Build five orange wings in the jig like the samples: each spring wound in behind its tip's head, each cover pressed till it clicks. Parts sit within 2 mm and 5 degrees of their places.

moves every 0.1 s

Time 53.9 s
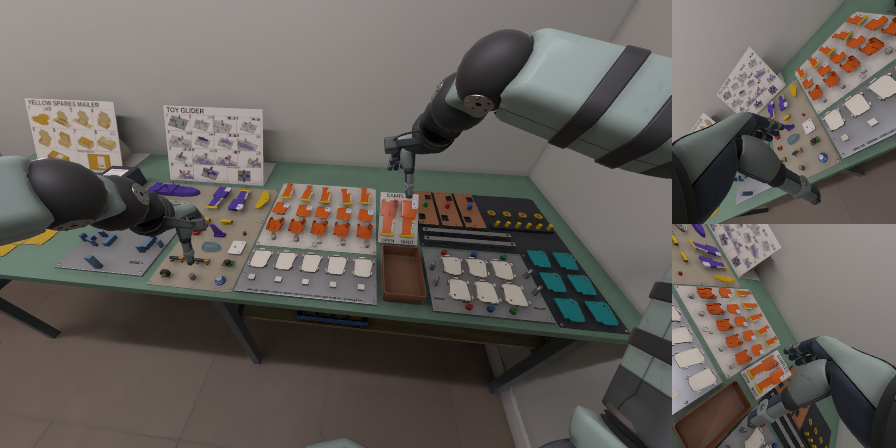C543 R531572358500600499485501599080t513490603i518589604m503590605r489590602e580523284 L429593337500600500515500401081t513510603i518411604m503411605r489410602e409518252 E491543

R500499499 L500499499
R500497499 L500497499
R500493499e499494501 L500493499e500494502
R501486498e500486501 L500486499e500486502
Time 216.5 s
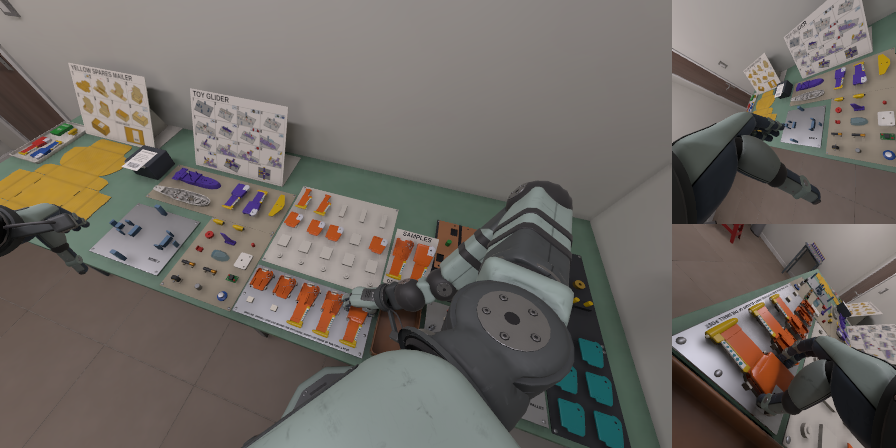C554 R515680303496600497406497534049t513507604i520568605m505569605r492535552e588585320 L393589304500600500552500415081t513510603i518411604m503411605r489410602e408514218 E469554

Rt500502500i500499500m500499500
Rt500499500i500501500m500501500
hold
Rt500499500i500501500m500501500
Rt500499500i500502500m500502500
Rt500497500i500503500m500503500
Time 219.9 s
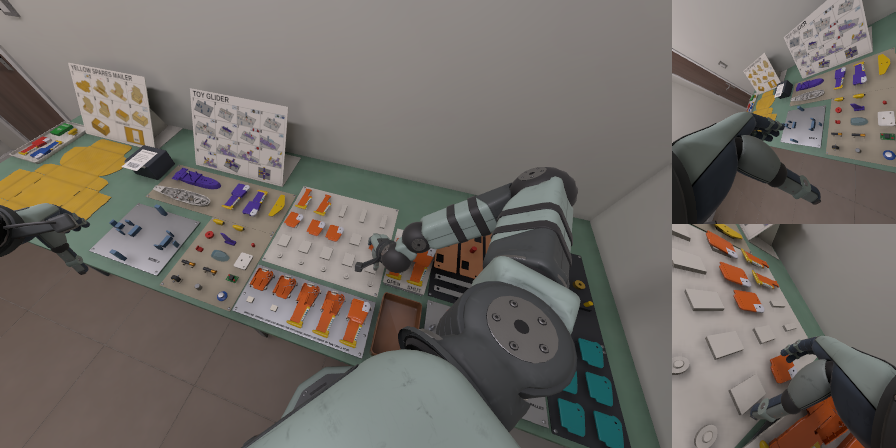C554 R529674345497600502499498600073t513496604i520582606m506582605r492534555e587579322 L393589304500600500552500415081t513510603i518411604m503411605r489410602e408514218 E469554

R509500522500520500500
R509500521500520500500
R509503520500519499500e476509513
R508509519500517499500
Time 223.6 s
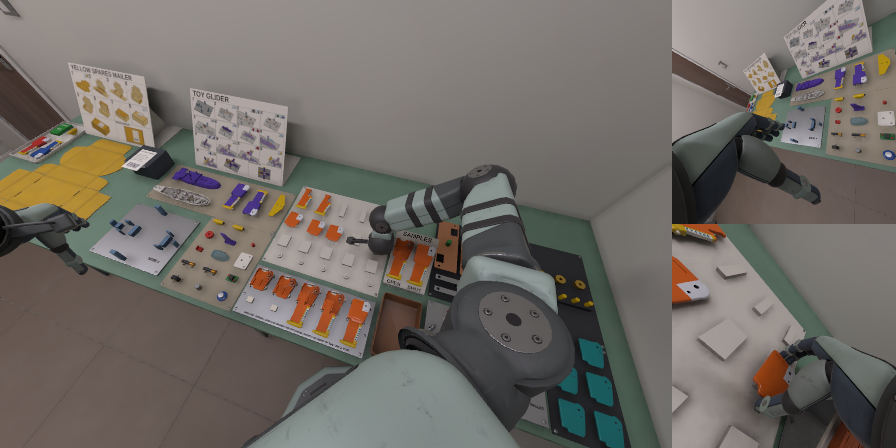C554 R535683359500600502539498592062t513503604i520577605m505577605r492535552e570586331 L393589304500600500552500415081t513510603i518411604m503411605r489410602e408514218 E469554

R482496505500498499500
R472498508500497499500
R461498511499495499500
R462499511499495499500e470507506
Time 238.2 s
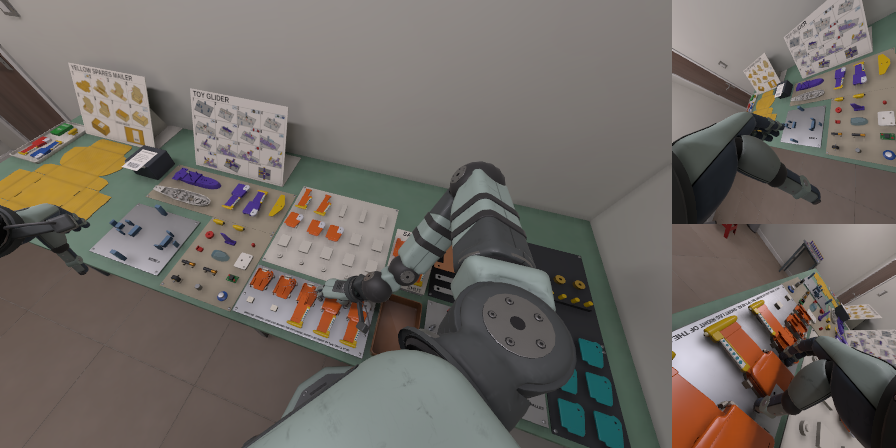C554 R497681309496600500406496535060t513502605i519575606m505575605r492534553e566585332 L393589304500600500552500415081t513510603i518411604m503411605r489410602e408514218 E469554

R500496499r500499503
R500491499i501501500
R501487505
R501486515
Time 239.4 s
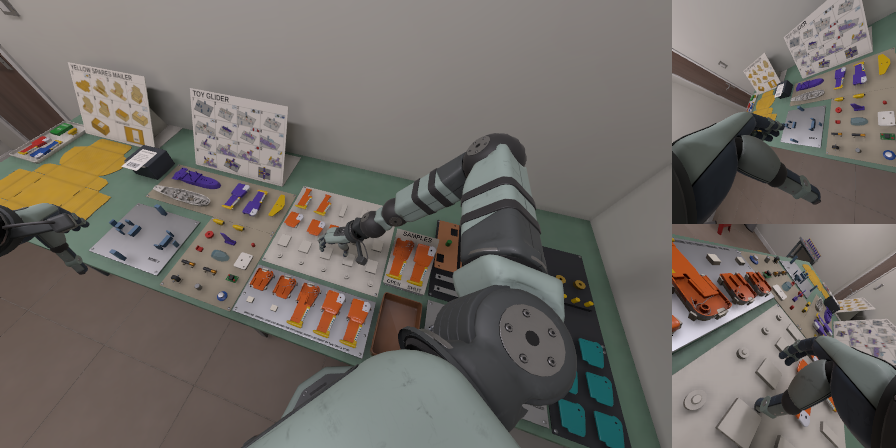C554 R498675350496600499405497532060t513503605i520576606m505576605r492534555e566571333 L393589304500600500552500415081t513510603i518411604m503411605r489410602e408514218 E469554

R500500549
R501503546500499500500e485509505
R501507538e484514504 Le500501501
R501511527e485515503
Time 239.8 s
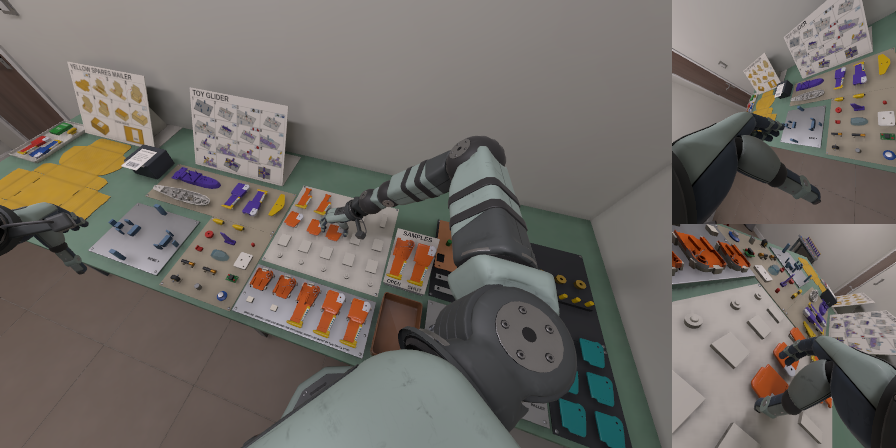C554 R498677368496600498405497531060t513503605i520576606m505576605r492534555e560574335 L393589304500600500552500415081t513510603i518411604m503411605r489410602e408514217 E469554

R500510516500500500500e488514502
R500507508
R500503503
hold
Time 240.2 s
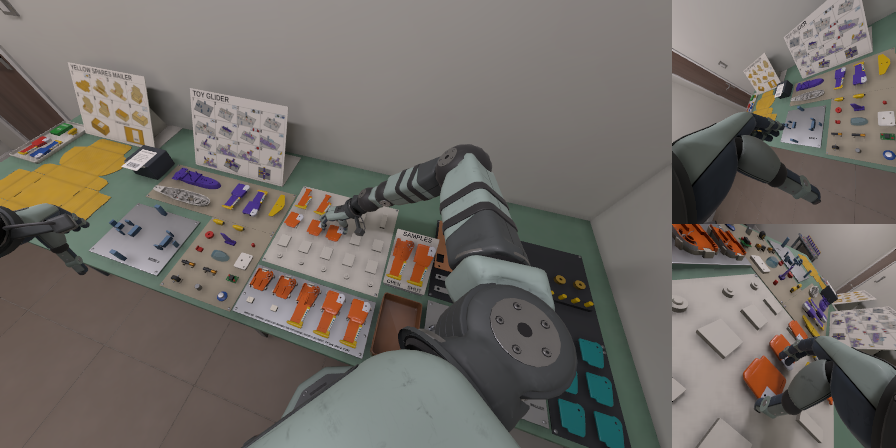C554 R498680372496600497405497531060t513503605i520576606m505576605r492534555e557578335 L393589304500600500552500415081t513510603i518411604m503411605r489410602e408514217 E469554

hold
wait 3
R500502499t500501500i500501500
R500504499501501500500t500504500i500499500m500498500r500500499
R500508498t500501500i499500500m500499500r500500501
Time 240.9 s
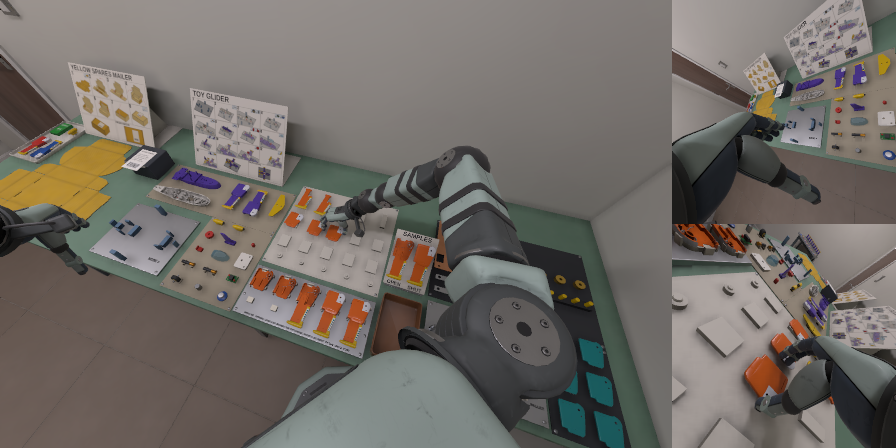C554 R498681372496600498405497532058t513505605i520576606m505575605r492534555e557579335 L393589304500600500552500415081t513510603i518411604m503411605r489410602e408514218 E469554

R500510498t500502500m500498500r499500500
R500509499t500499500i500499500m499500500r500500501
R500505499m500501500
Rm500501500
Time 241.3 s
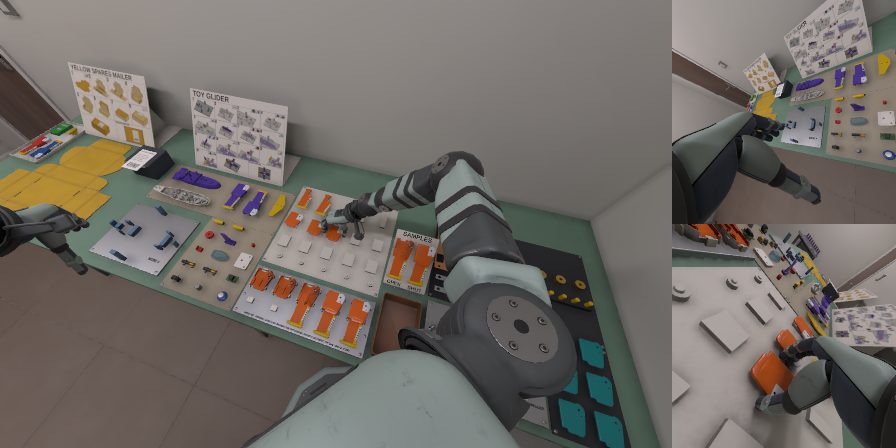C554 R498685372496600498405497532058t513504605i520575606m505575605r492534556e555582335 L393589304500600500552500415081t513510603i518411604m503411605r489410602e408514217 E469554

hold
hold
Rt500503500i500498500m500496500
Rt500505500i500496500m500495500
Rm500495500
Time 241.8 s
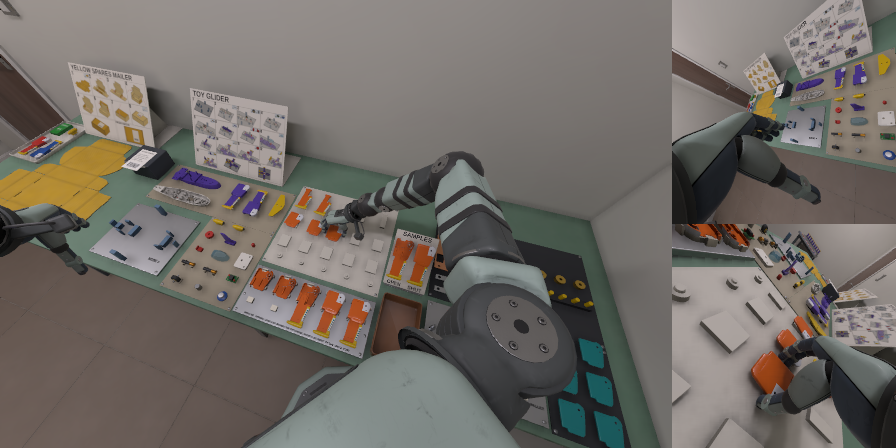C554 R498685372496600498405497532052t513507605i520572606m505571605r492534556e555582335 L393589304500600500552500415081t513510603i518411604m503411605r489410602e408514218 E469554

Rt500504500i500496500m500495500
Rt500499500i500496500m500499500
Ri500496500
Rt500501500i500501500m500499500
Rt500505500i500501500m500498500r500500498
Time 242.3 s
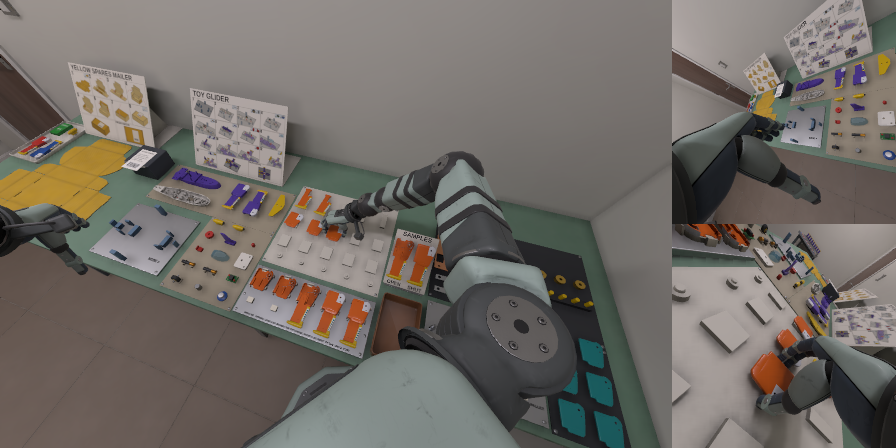C554 R498685372496600498405497532051t513506605i520569606m505570605r492534556e555582335 L393589304500600500552500415081t513510603i518411604m503411605r489410602e408514218 E469554

R500498499
R500496499i500499500r500500497
R500491499i500498500
R500485499r500501498
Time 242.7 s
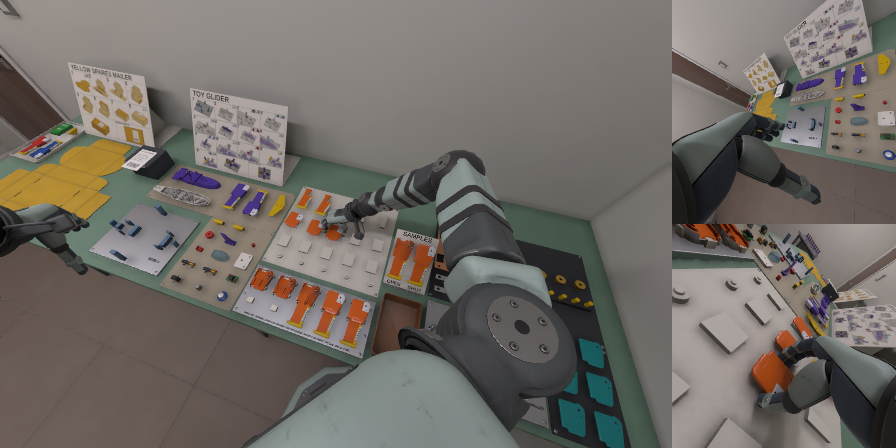C554 R498683372496600498405497532049t513508605i520570606m505570606r492534553e556581335 L393589304500600500552500415081t513510603i518411604m503411605r489410602e408514217 E469554

R498479494
R496476485m500497500
R492480474
R487490462
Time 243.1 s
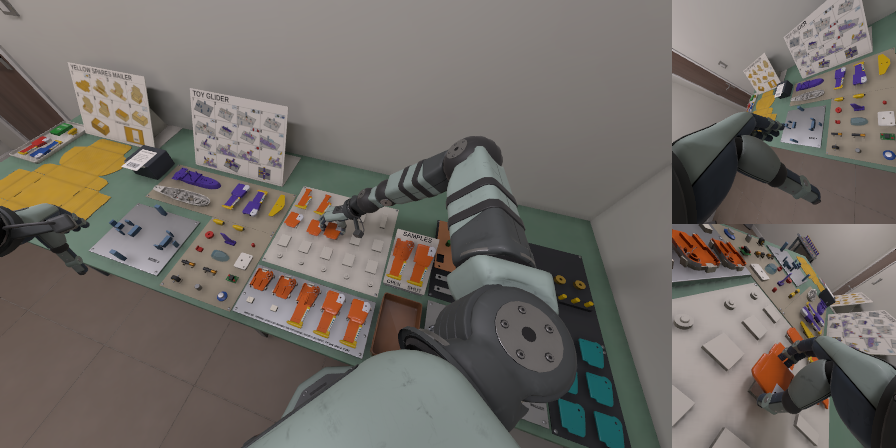C554 R496675366496600499405497532049t513508605i520570606m505570606r492535552e560573335 L393589304500600500552500415081t513510603i518411604m503411605r489410602e408514217 E469554

R485497454
R484500451e500499500
R483499452e498503501
R483500452499499500500
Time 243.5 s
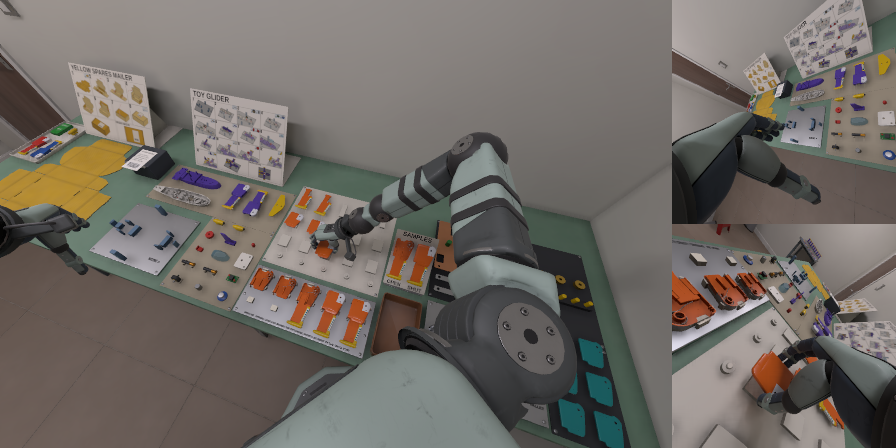C554 R490675348496600498405497532049t513508605i520570606m505570606r492535552e560572335 L393590304500600500552500415081t513510603i518411604m503411605r489410602e408514218 E469554

R484500452
R484500452
R484499454
R485501456
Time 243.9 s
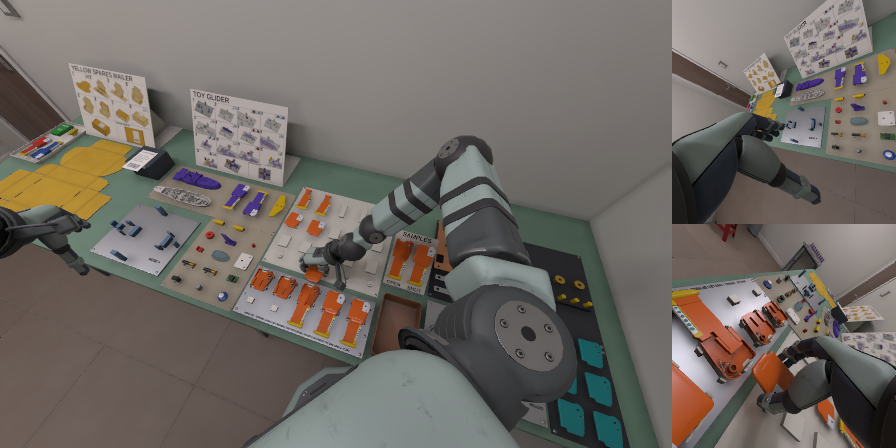C554 R483675328496600498405497531049t513508605i520570606m505570606r492535552e555574336 L393590304500600500552500415081t513510603i518411604m503411605r489410602e408514218 E469554

R488503463
R491506472
R494507482
R497505490
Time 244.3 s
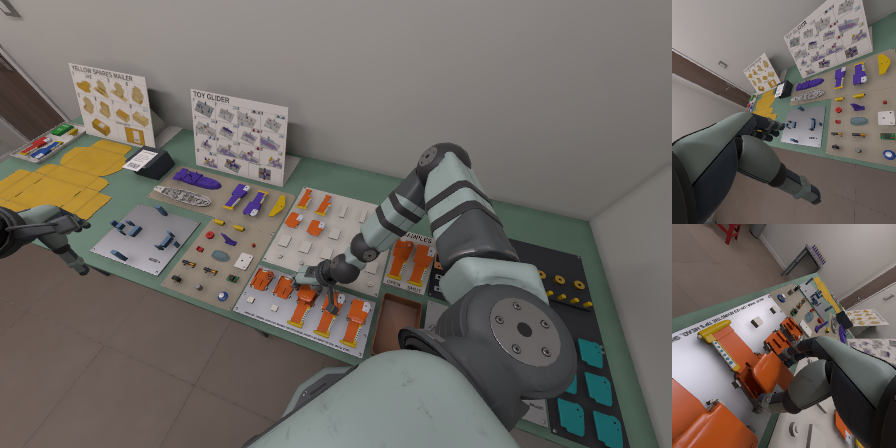C554 R479677316496600498405497532049t513508605i520570606m505570606r492535552e548579337 L393590304500600500552500415081t513510603i518411604m503411605r489410602e408514218 E469554

R499502495
R500500498
hold
hold
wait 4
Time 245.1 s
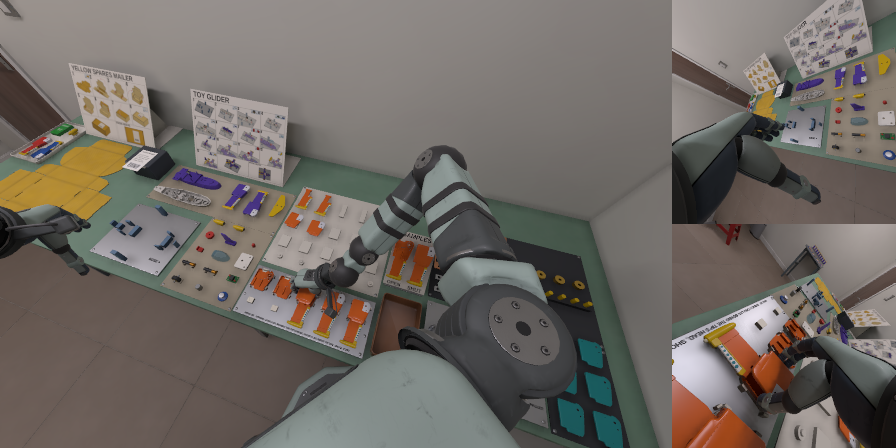C554 R478678315496600497405497531049t513508605i520570606m505570606r492535552e547580337 L393590304500600500552500415081t513510603i518411604m503411605r489410602e408514218 E469554

R502503499502501500500
R503506499503501499500
R503507499
R501505499501500500500
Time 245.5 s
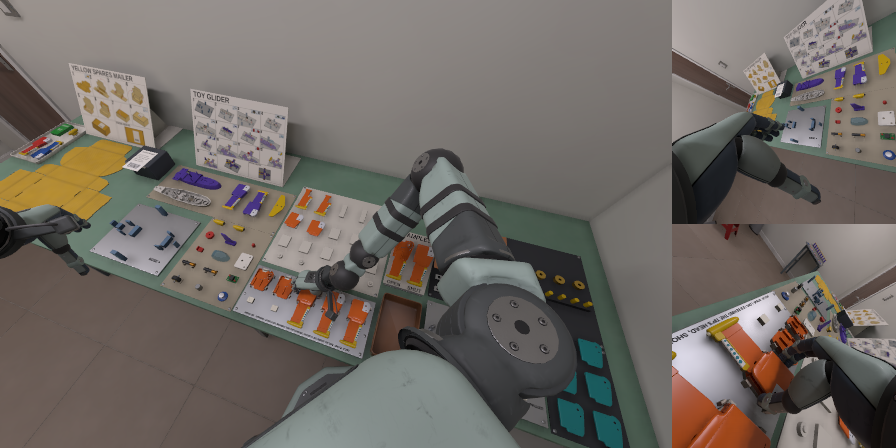C554 R479680315497600500405497532049t513508605i520570606m505570606r492535552e547581337 L393590304500600500552500415081t513510603i518411604m503411605r489410602e408514218 E469554

hold
hold
R501500499
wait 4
Rt500502500i500499500m500499500
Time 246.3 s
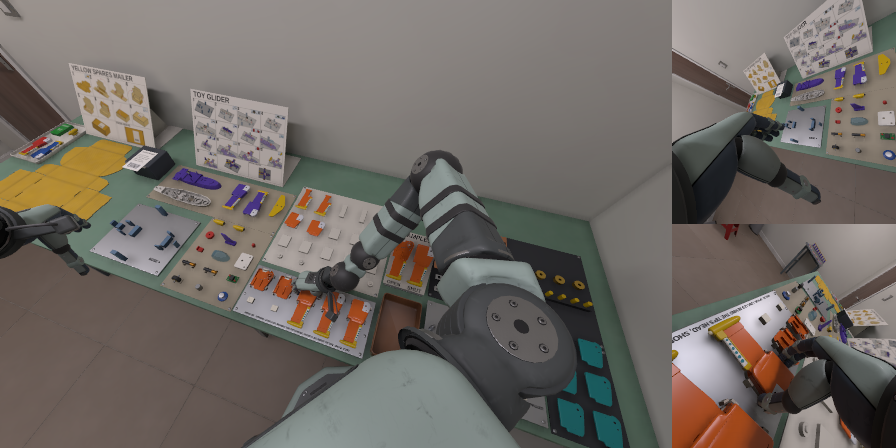C554 R479681315497600500405497532049t513508605i520570606m505570606r492535552e547582337 L393590304500600500552500415081t513510603i518411604m503411605r489410602e408514218 E469554

Rt500499500i500499500m500499500
Ri500501500m500501500
Rt500499500
Rt500499500i500502500m500502500
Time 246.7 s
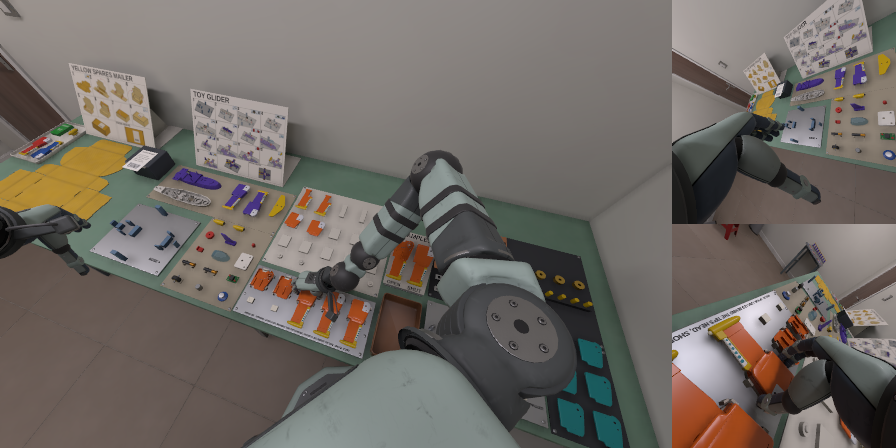C554 R479681315497600500405497532051t513507605i520571606m505571606r492535552e547582337 L393590304500600500552500415081t513510603i518411604m503411605r489410602e408514218 E469554

Ri500502500m500502500
Rt500496500i500504500m500504500
Rt500497500m500505500r500500502
Ri500503500r500499502
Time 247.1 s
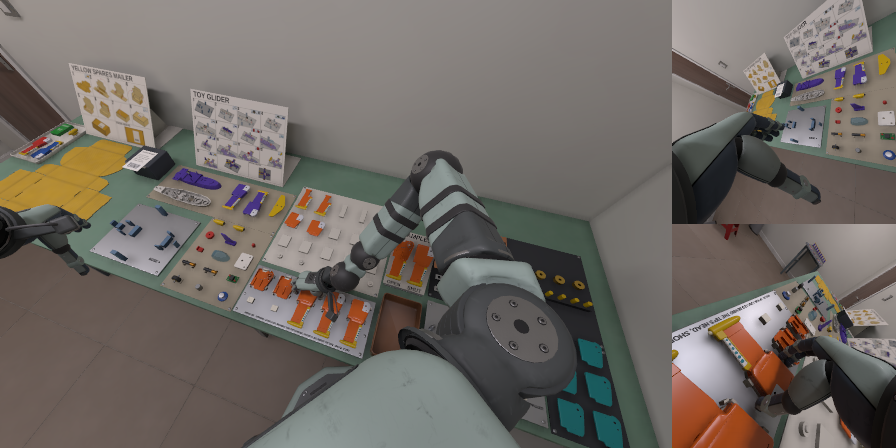C554 R479681315497600500405497532058t513504605i520574606m505575606r492535553e547582337 L393590304500600500552500415081t513510603i518411604m503411605r489410602e408514218 E469554

Rr500499503
R500496499m500500499
R500491499
R504487505
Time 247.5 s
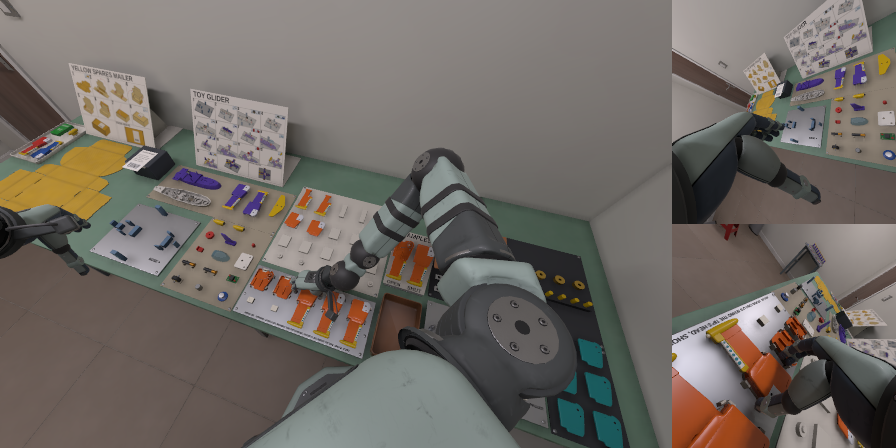C554 R479679315497600500405497532059t513503605i520575606m505576605r492534555e547581337 L393590304500600500552500415081t513510603i518411604m503411605r489410602e408514218 E469554

R510485513e518486500
R518489524501501500500e527486498
R525494533e530488496
R529497541501501500500e531490494
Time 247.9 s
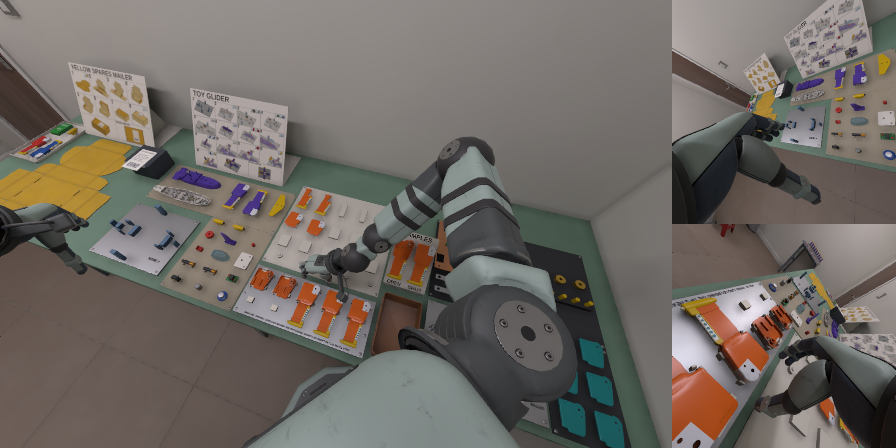C554 R485674324497600501406497533059t513503605i520575606m505576605r492534555e557575336 L393589304500600500552500415081t513510603i518411604m503411605r489410602e408514218 E469554

R531500542
R531499543501501500500
R531500543
R531500543501501499500
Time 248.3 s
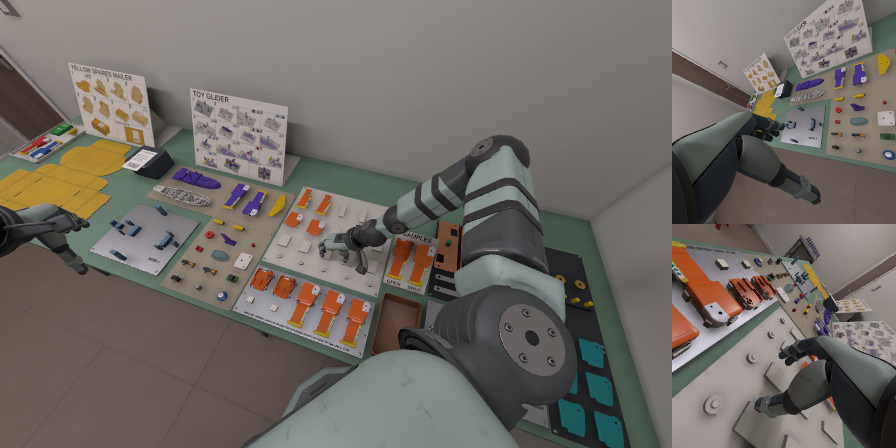C554 R498675342497600502406496534059t513503605i520575606m505576605r492534555e568572333 L393589304500600500552500415081t513510603i518411604m503411605r489410602e408514218 E469554

R531499543
R530499543502501499500
R530499543
R531499543e505504498
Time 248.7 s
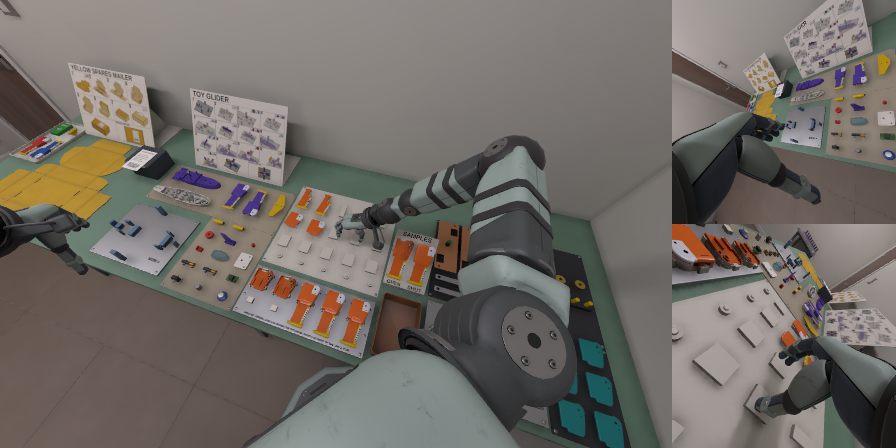C554 R512675363498600504406497535059t513503605i520575606m505576605r492534555e572570331 L393589304500600500552500415081t513510603i518411604m503411605r489410602e408514218 E469554

R531499542501501500500e503506499
R530499541e499508501
R528499539502501499500e495510502 Le500500502
R523500533
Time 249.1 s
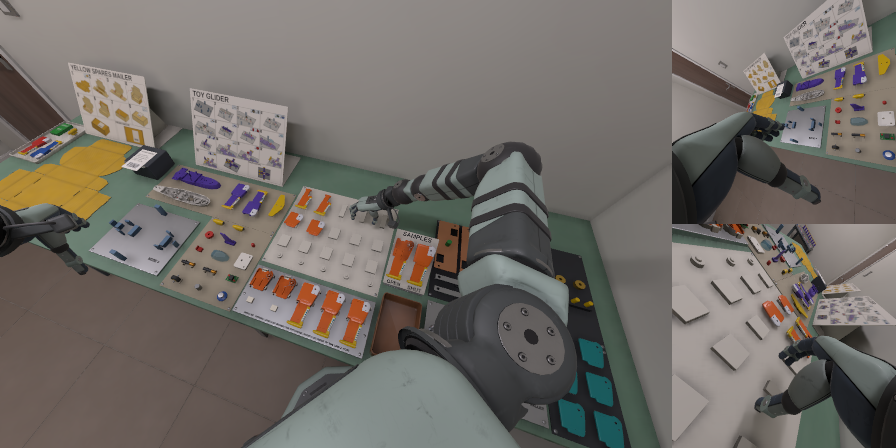C554 R525675381499600505407497536059t513503605i520575606m505576605r492534555e573573330 L393589304500600500552500415081t513510603i518411604m503411605r489410602e408514218 E469554

R518500525
R512500516
R507499509
R503499504
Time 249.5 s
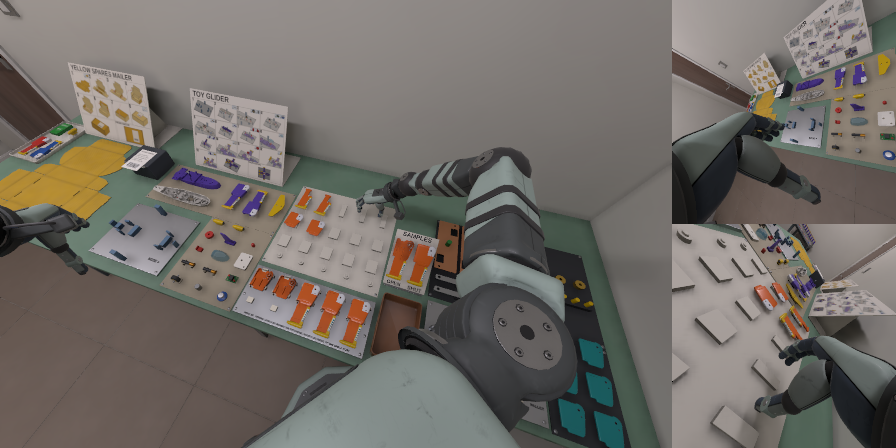C554 R529675387499600506407497536059t513503605i520575606m505576605r492534555e571577331 L393589304500600500552500415081t513510603i518411604m503411605r489410602e408514218 E469554

hold
hold
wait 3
R499498498
hold
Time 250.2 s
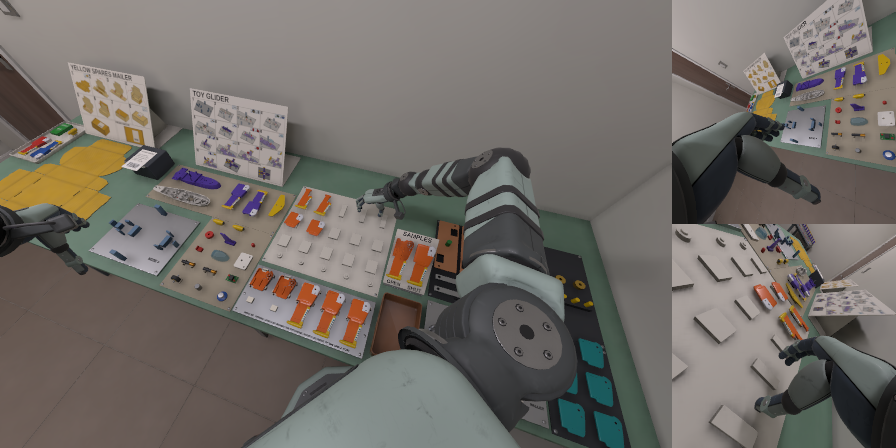C554 R529675387499600506407497536059t513503605i520575606m505576605r492534555e571577331 L393589304500600500552500415081t513510603i518411604m503411605r489410602e408514218 E469554

hold
hold
B503502500
B510509499
B521519497
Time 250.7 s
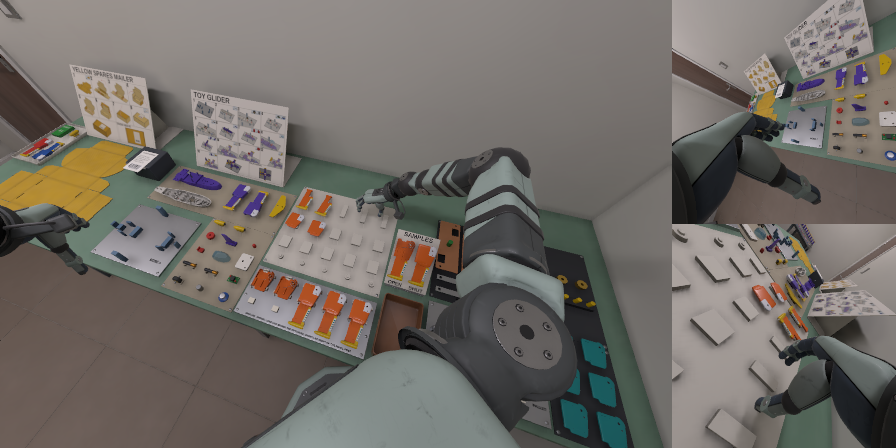C554 R528675388498600506407496536059t513503605i520575606m505576605r492534555e570577332 L392589304499600501552501415081t513510603i518411604m503411605r489410602e407514218 E469554

B532529496
B540536495
B545540495
B546541494
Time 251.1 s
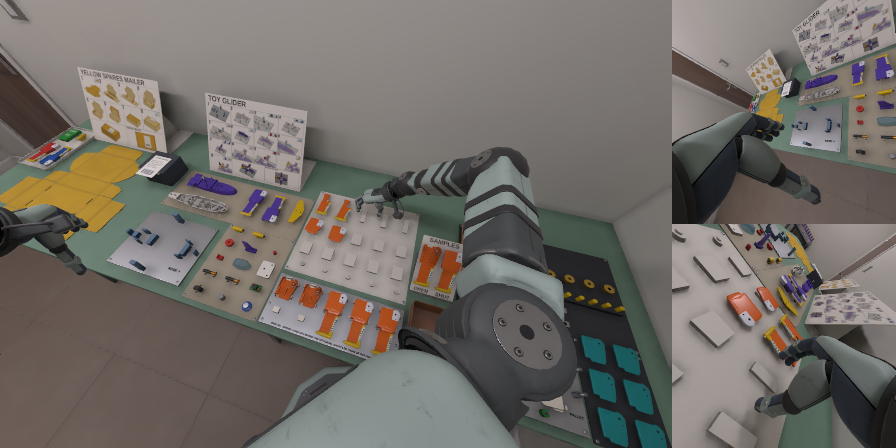C554 R529675388499600506407497536059t513503605i520575606m505576605r492534555e574577331 L392590304500600500552500415081t513510603i518411604m503411605r489410602e411514217 E469554

B544540494
B540536495
B532529496
B522519498
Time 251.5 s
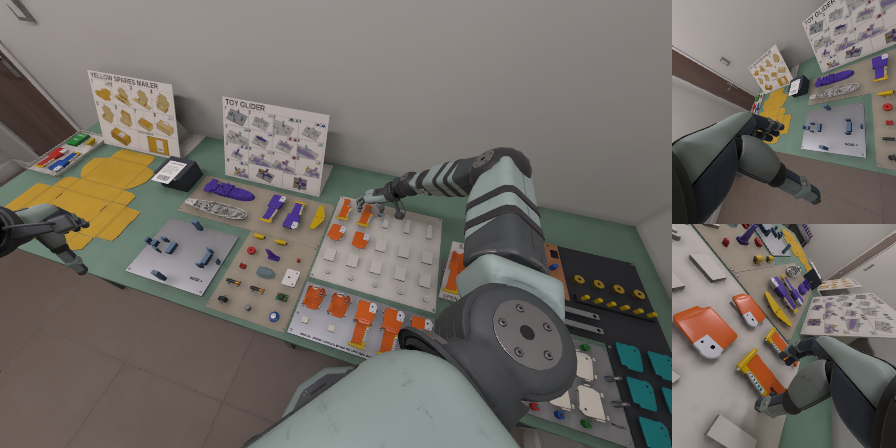C554 R530675387499600506407497536059t513503605i520575606m505576605r492534555e574577330 L394590303500600500552500415081t513510603i518411604m503411605r489410602e411513216 E469554

B511510499
hold
hold
hold
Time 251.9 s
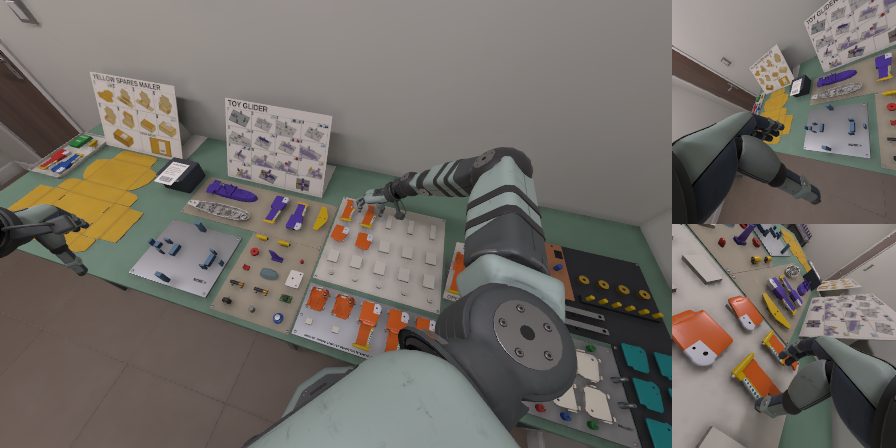C554 R529675387499600506407497536059t513503605i520575606m505576605r492534555e571576331 L393589303500600501552501415081t513510603i518411604m503411605r489410602e408513217 E469554

hold
hold
hold
hold
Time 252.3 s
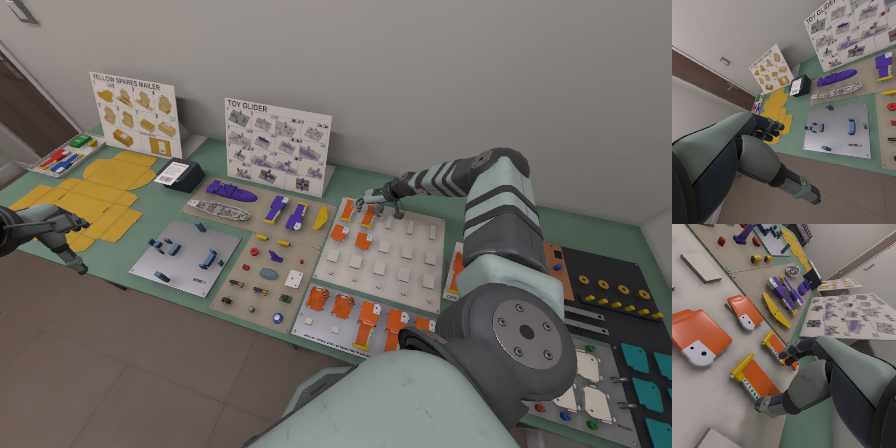C554 R529675387499600506407497536059t513503605i520575606m505576605r492534555e571577331 L393590304500600500552500415081t513510603i518411604m503411605r489410602e408514217 E469554

hold
R502498498
hold
R500503499t500502500i500499500m500498501
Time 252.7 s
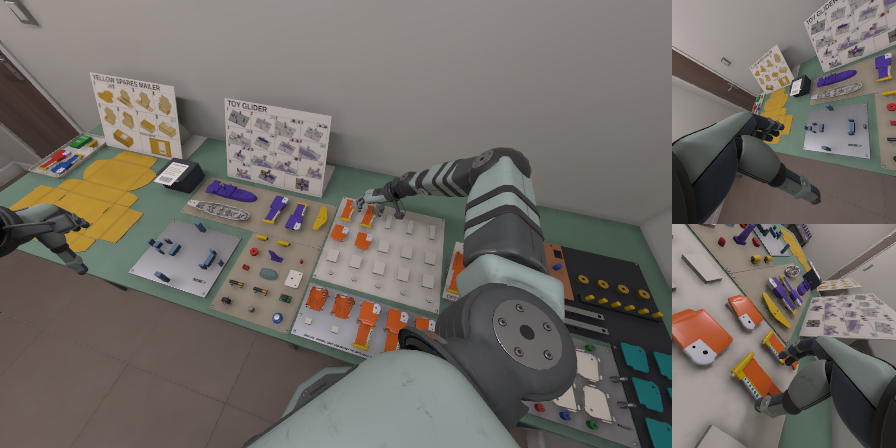C554 R529675388499600506407497536059t513503605i520575606m505576605r492534555e570577331 L393589304500600500552500415081t513510603i518411604m503411605r489410602e408514218 E469554

R500517500t500504500i500497500m500495501
R502526500t500504500m500495500
R502521499t500504500i500497500m500495500
R501510499501500500500t500504500i500497500m500495500
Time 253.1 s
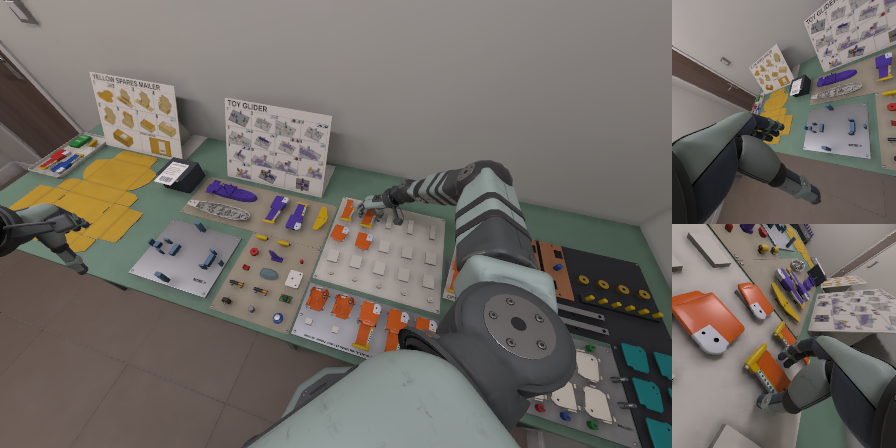C554 R530684387499600505407497536051t513508605i520572606m505570605r492534555e568584331 L393589304500600500552500415081t513510603i518411604m503411605r489410602e408514217 E469554

R500503499t500504500i500497500m500495500
Rt500504500i500496500m500495500
Rt500504500i500496500m500494500
Rt500504500i500496500m500494500
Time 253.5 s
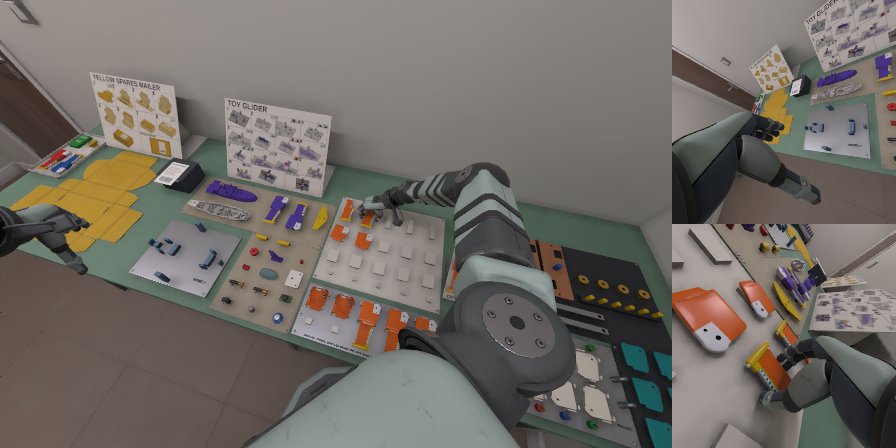C554 R530684388499600506407497536041t513512605i520568606m505563606r492534555e567585332 L393589304500600500552500415081t513510603i518411604m503411605r489410602e408514218 E469554

Rt500504500i500495500m500494500
Rt500504500i500494500m500494500
Rt500499500i500494500m500499500
Ri500494500
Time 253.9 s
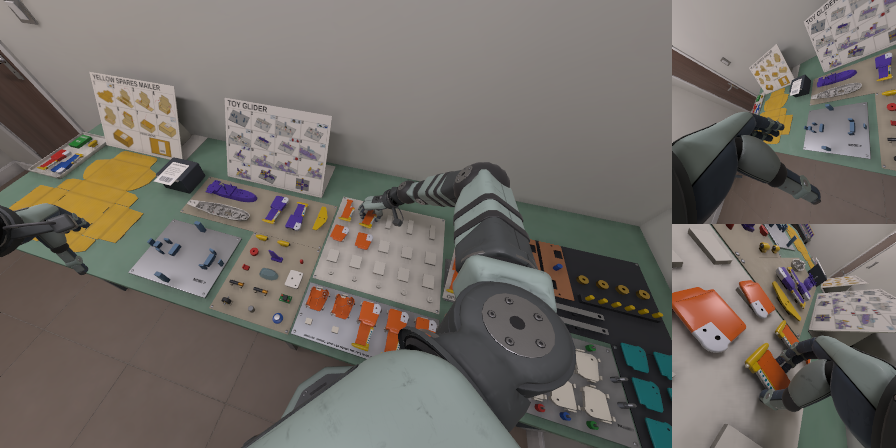C554 R530684388499600506407497536036t513513605i520562606m505560606r492534555e567585332 L393589304500600500552500415081t513510603i518411604m503411605r489410602e408514218 E469554

Ri500493500
Rt500503499i500498499m500497499
Rt501512498i499496498m500494498r500500499
Rt501521496i499493498m500490497r500500498
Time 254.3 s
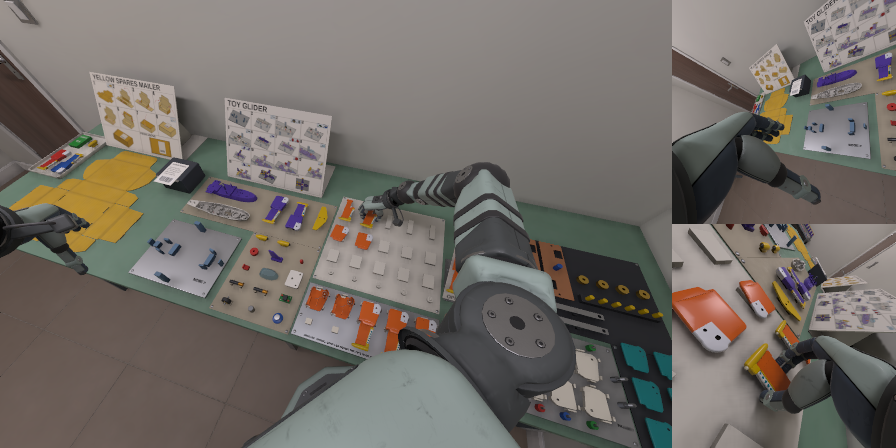C554 R530684388499600506407497536034t513513604i520559605m505559605r492534555e567585332 L393589304500600500552500415081t513510603i518411604m503411605r489410602e408514218 E469554

Rt502524495i498490497m500489496
R500498498r500500498
R500494498i499489497m499488496r500500498
R499488498r500500498
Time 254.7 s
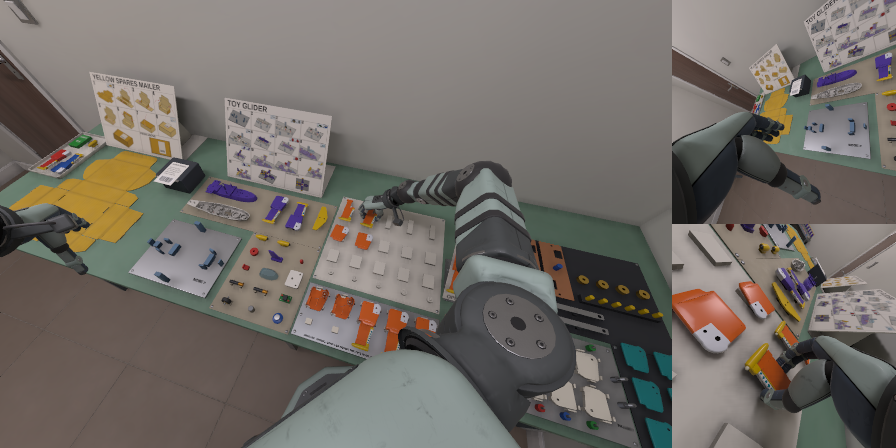C554 R530683388499600506407497536032t513514604i520559605m505558605r492534552e568584331 L393589304500600500552500415081t513510603i518411604m503411605r489410602e408514218 E469554

R499479498i499489498r500500498
R499472495
R496469486498499498500r500500498
R491473473495498496500
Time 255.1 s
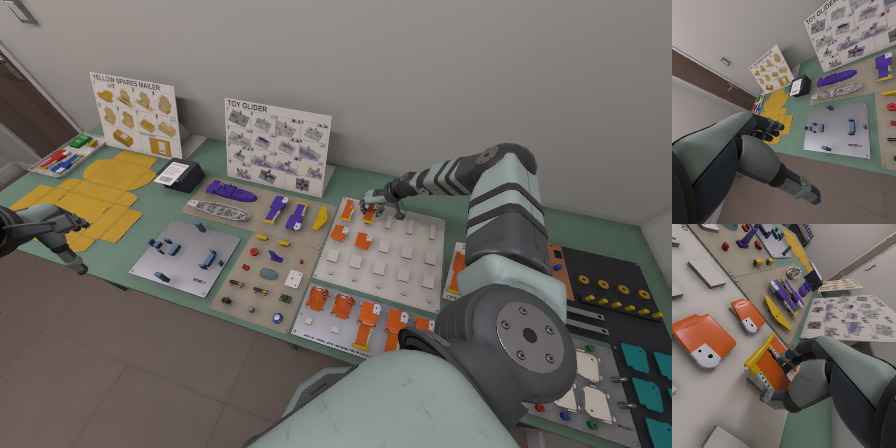C554 R529672384501600505406499535032t513514604i520558605m505558605r492534550e571574331 L393589304500600500552500415081t513510603i518411604m503411605r489410602e408514217 E469554

R487484461493498493500
R484494452491497492500m500490496r500501498e501479498
R483499449491497491500
R483500449491496491500
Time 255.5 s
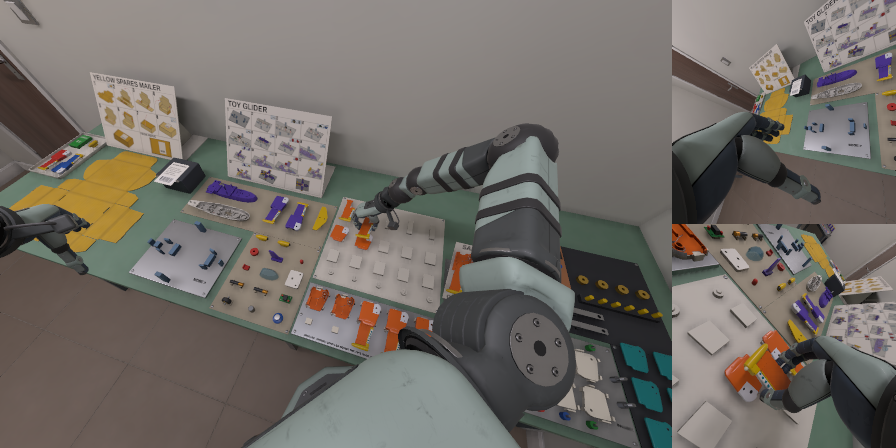C554 R523670365512599493406514531032t513514604i520558605m505558605r492535548e573565330 L393590304500600500552500415081t513510603i518411604m503411605r489410602e408514218 E469554

R484500448491496491500
R484499448491497492500r500501499
R484499448491497492500
R484500449491497492500
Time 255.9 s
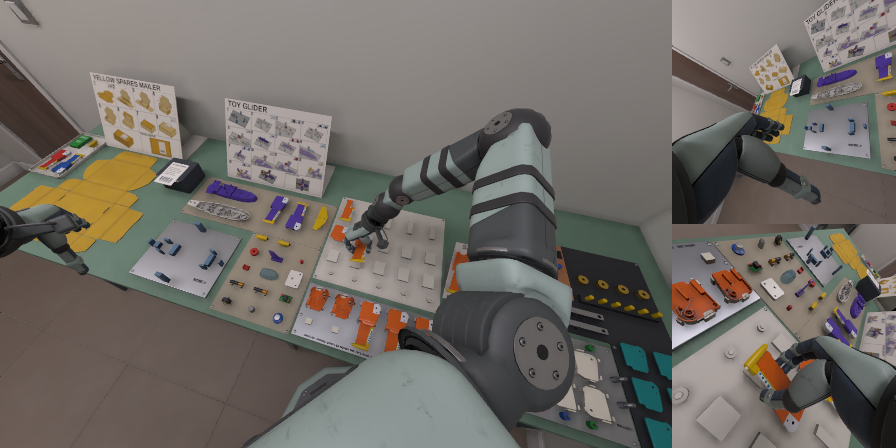C554 R517670343525595481407529523032t513514604i520558605m505558605r492536547e567560331 L393590304500600500552500415081t513510603i518411604m503411605r489410602e408514218 E469554

R484500450491497492500
R484500449491497491500e472498507
R484500450491496491500
R484500449491496492500
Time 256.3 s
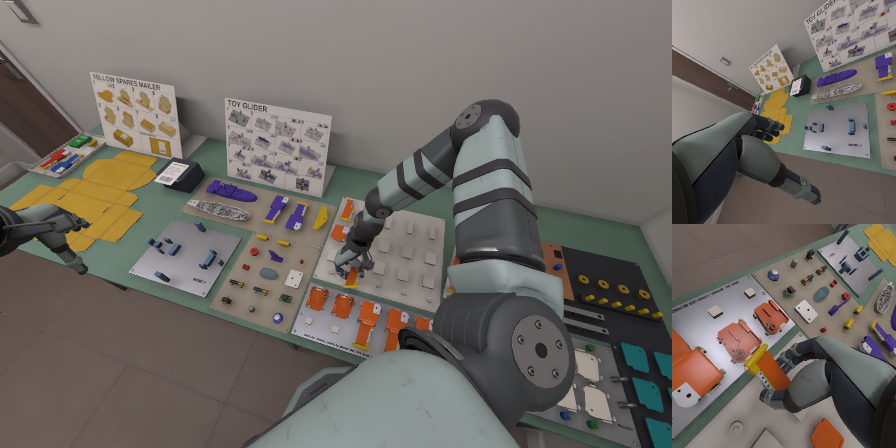C554 R512670325536589472410541516032t513514604i520558605m505558605r492536547e556558334 L393589304500600500552500415081t513510603i518411604m503411605r489410602e408514218 E469554

R484500449491497492500
R485501450491497492500
R485501452491497492500
R487501457492498493500
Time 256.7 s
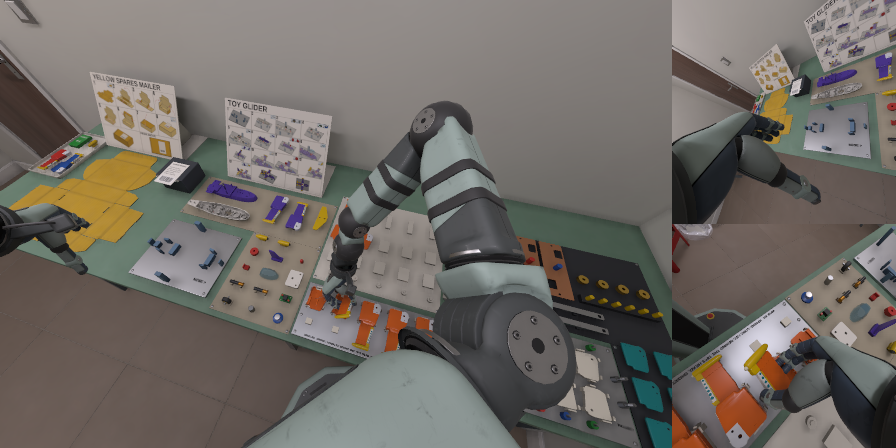C554 R505670302549579462416554504032t513514604i520558605m505558605r492536547e541559336 L393589304500600500552500415081t513510603i518411604m503411605r489410602e408513218 E469554

R490501466494498494500
R493502476496499496500
R496502485497499498500
R498501492
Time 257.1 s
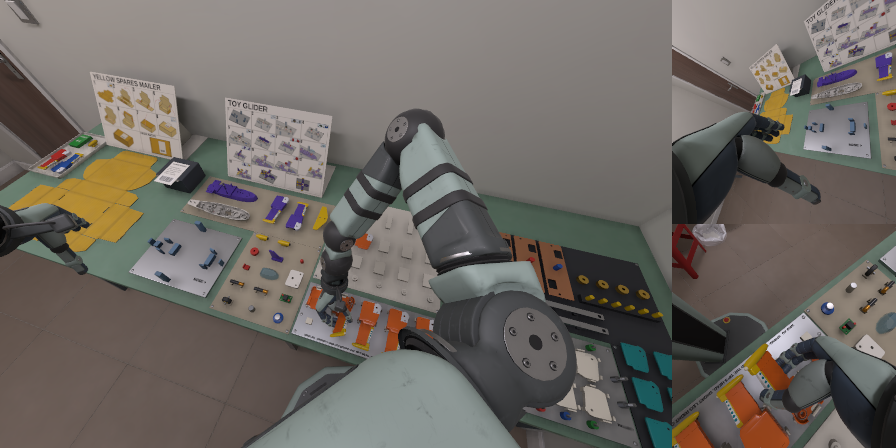C554 R503671293553574459419559500032t513514604i520558605m505558605r492536547e531562336 L393589304500600500552500415081t513510603i518411604m503411605r489410602e409513218 E469554

hold
hold
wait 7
R502500500
hold
